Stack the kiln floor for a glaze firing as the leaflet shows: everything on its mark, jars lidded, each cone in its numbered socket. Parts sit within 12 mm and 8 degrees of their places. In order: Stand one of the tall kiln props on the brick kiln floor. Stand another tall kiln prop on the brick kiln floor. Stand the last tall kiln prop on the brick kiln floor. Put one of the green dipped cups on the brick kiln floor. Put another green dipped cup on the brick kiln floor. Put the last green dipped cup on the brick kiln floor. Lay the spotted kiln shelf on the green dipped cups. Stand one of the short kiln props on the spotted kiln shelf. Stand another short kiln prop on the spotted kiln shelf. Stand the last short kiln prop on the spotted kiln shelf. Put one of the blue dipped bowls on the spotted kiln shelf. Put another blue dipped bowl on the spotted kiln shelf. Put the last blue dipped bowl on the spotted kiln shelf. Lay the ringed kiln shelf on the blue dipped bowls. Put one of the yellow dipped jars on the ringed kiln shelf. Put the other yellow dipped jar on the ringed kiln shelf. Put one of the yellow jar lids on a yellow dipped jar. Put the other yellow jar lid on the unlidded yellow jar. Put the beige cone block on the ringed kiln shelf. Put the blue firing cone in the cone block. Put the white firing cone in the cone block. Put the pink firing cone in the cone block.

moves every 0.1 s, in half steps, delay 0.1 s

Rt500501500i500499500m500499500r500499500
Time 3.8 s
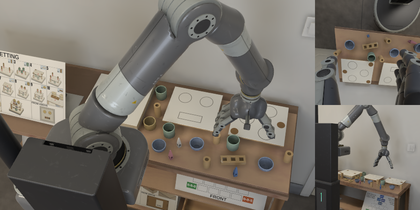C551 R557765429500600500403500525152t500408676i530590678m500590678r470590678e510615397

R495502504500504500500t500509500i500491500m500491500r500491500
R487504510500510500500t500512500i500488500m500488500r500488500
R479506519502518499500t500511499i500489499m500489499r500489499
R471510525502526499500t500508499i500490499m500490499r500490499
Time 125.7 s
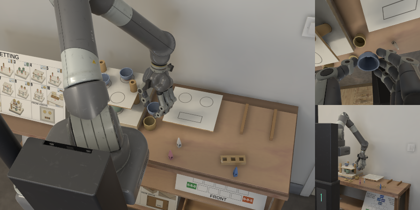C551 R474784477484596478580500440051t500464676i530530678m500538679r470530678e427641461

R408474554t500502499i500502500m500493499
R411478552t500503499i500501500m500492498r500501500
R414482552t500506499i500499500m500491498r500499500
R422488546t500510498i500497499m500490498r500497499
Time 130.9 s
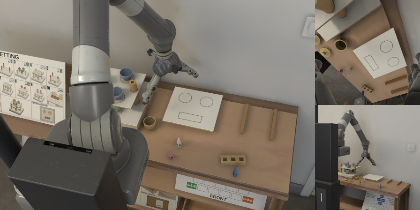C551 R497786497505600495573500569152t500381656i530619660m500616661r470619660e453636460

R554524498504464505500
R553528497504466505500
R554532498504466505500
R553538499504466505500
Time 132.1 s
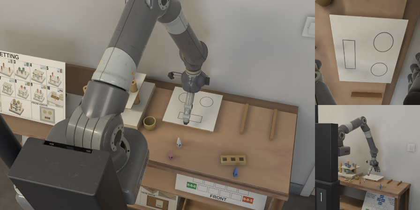C551 R518807497500600500530500595152t500381656i530619660m500616661r470619660e485652462

R500520500
R499542498
R500550500
R500548500
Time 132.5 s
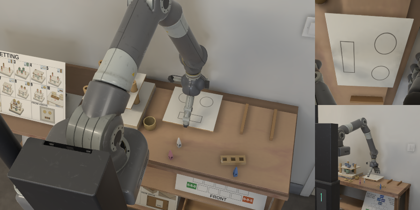C551 R518814497500600500530500595152t500381656i530619660m500616661r470619660e486657464

R500538497
R500526497
R500512500
R500504500
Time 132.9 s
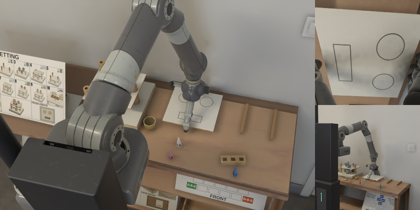C551 R518820497500600500530500595152t500381656i530619660m500616661r470619660e488663465

hold
Rt500504504i500495503m500495503r500495503
Rt500511510i500487508m500489507r500487508
Rt500511510i500487508m500489507
Rt500505504i500494503m500501499r500491506
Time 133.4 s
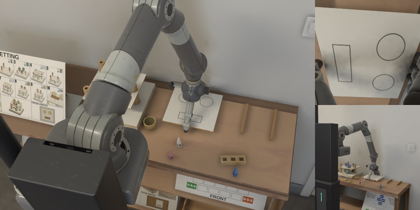C551 R518820497500600500530500595152t500386661i530612664m500611665r470612665e488662465

Rt500504502i500502498m500497501r500503497
Rt500512507i500498501m500492505r500499500
Rt500521512i500492505m500485508r500493504
Rt500523512i500488507m500484509r500489506
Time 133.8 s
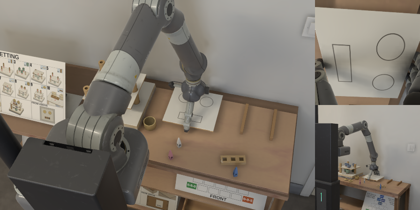C551 R518820497500600500530500595152t500388662i530612664m500611665r470612664e488663465

R500500500t500524512i500487507m500482509r500488506
R500490500
R500478500i500487506m500482509
R501460502t500523512
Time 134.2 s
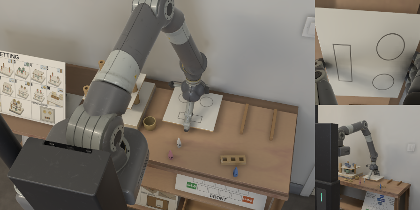C551 R518819497500600499530500595152t500389663i530610665m500610665r470610665e488661464

R500446500e484458492
R500432500e479448489
R501424502
R498414501
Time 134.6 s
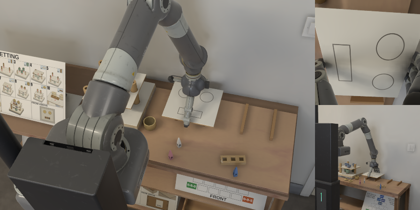C551 R518807497500600500530500595152t500388663i530609665m500609665r470609665e484650461

R493410501
R474412505
R447422511
R428438515
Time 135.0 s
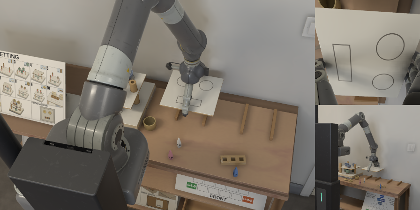C551 R514789498500600501530499595152t500388663i530609665m500609666r470609665e476636456

R417454517t500522512
R411466519
R406474520
R405478518
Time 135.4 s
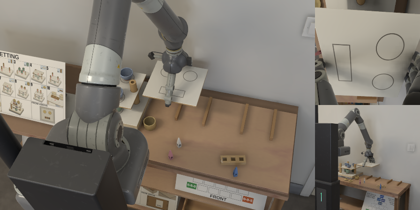C551 R496780502500600500530500595152t500388663i530609665m500609666r470609665e462629454

R405482518
R406482520
R406482520e436494496
R408480518e437494494
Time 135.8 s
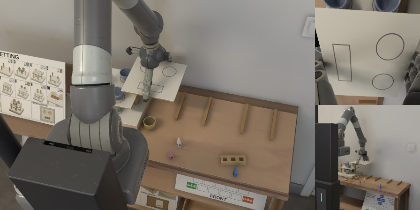C551 R475777506501600500530500595152t500388663i530609665m500609666r470609665e448627454

R408480518
R408482518
R411486519
R418490515
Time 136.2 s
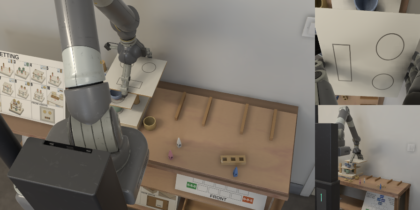C551 R454773510501600500530500595152t500388663i530609665m500609666r470609665e435626451

R429496512t500522511i500488506m500484508r500489505
R441502513
R452508510
R469512506
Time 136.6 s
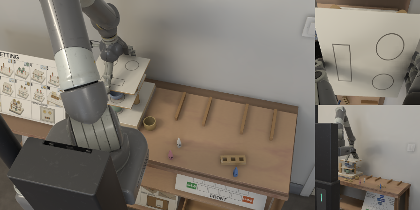C551 R439774513501600500530500595152t500388662i530609665m500609666r470608665e427628451

R482514504
R494508499
R499500498
hold
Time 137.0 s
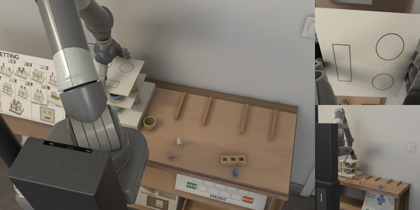C551 R436777513501600500530500595152t500388662i530608665m500609666r470608665e426630453

hold
hold
R501508502
R501518502
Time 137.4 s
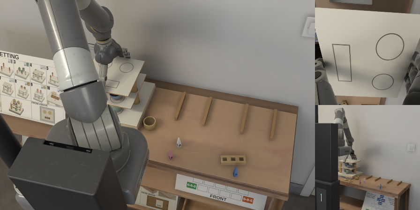C551 R436778513500600500530500595152t500388662i530608665m500609666r470608665e426631453

R500520500
R500516500
R502512499
R502510499t500516509i500491505m500489506r500492505
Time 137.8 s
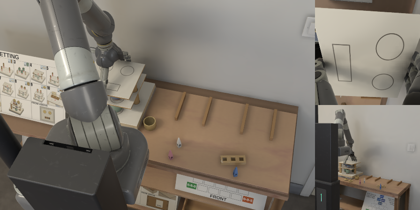C551 R436783513500600500530500595152t500388662i530608665m500609666r470608665e426634456

Rt500505503i500497502m500496502r500497502
Rt500499500i500501500m500501500r500501500
Rt500498498i500503499m500502498r500503499
Rt500497497i500504498m500504498r500504498
Rt500497496i500505497m500505497r500505497
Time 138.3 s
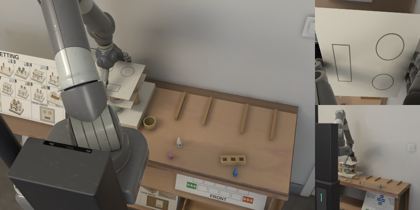C551 R436783513500600500530500595152t500385660i530612664m500611664r470612664e426634456

R500500500t500495495i500505497m500508496r500505497
Ri500505497m500505497r500505497
Rm500503498
Rt500499499i500502499r500502499
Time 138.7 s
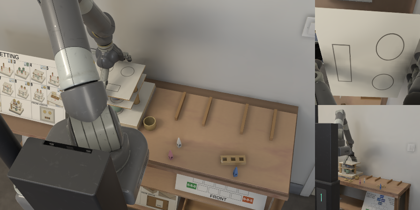C551 R436784513500600500530500595152t500381656i530618660m500618660r470617661e426634456

R500498500
R500486500r500501499
R500470500
R502456499
R499446498t500504504i500495502m500495502r500495502
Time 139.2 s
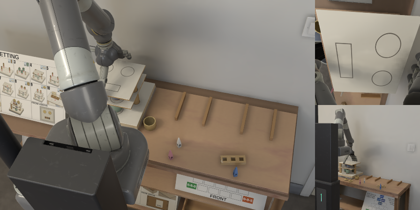C551 R436778513500600500530500595152t500381656i530618660m500618660r470617661e427631453

R493438491499500498500t500512511i500487509m500487509r500487509
R484434479498498497500i500487509m500487509r500487509
R469444463497494492500t500512510i500489508m500489508r500489508e462464448
R455460449496494488500t500514510i500487508m500487508r500487509
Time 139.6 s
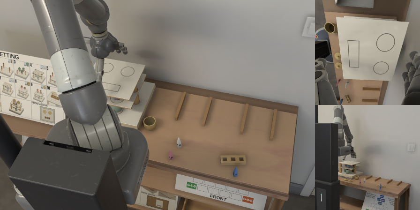C551 R432764509503600500528500596152t500391665i530606669m500605669r470604669e423622443

R445478439496492488500t500514509i500486508m500487508r500487508
R442490436496492488500t500514508i500488507m500488507r500487507
R445500436495492486500t500514505i500489505m500489505r500487504
R444506435495492486500t500511503i500490503m500489503r500488502
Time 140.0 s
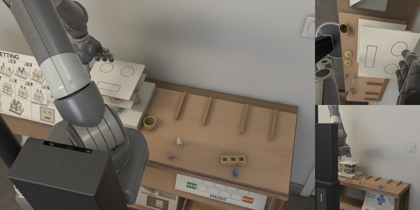C551 R421761495512599498523500597152t500406675i530591677m500591677r470590678e412618432

R444510435496492488500i500489501m500489501r500487500
R445514436496492488500t500499500i500488500m500488500r500489500
R446520438497492487500i500489499m500490499r500490499
R449530441499492488500t500506500i500489500m500489500r500489500
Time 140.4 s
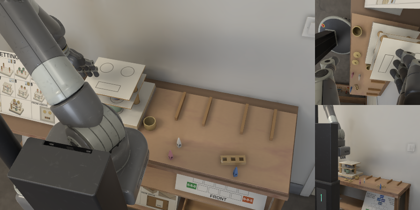C551 R409764481521598497517500599142t500410676i530576678m500576678r470574678e401618423

R454544447498494491500t500512500i500489500m500489500r500489500
R464558457497494492500t500512500i500488500m500488500r500488500
R479572473t500511499i500489500m500489500r500488500
R489580489499498498500t500510499i500489500m500489500r500488500
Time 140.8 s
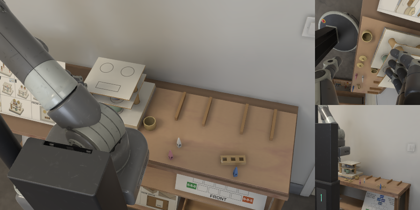C551 R401777471528596496513500599117t500423676i530563678m500563678r470560678e390626422

R498580497t500510500i500488500m500488500r500488500
R502576499501500502500t500511500i500488500m500488500r500488500
R501568502t500512500i500488500m500488500r500495500
R500558500t500513500i500495500m500495500r500495500
